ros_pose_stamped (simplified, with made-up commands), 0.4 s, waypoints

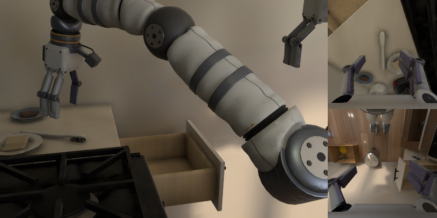R 280 30 1109, 0 0 -100, 0 100 0, 120. L 446 575 1003, 9 14 -99, -86 52 0, 87. Camera -342 511 1258, 92 -21 -33, -22 -97 0
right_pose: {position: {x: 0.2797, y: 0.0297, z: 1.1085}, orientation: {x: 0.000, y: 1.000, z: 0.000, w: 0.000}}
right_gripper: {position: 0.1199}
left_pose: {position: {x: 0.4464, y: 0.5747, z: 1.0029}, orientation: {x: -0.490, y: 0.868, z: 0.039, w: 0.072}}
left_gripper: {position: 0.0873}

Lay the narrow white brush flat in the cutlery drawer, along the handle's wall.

right_pose: {position: {x: 0.2798, y: 0.0296, z: 1.1086}, orientation: {x: 0.000, y: 1.000, z: 0.000, w: 0.000}}
right_gripper: {position: 0.1200}
left_pose: {position: {x: 0.4495, y: 0.5810, z: 0.9655}, orientation: {x: -0.487, y: 0.869, z: 0.044, w: 0.076}}
left_gripper: {position: 0.0423}
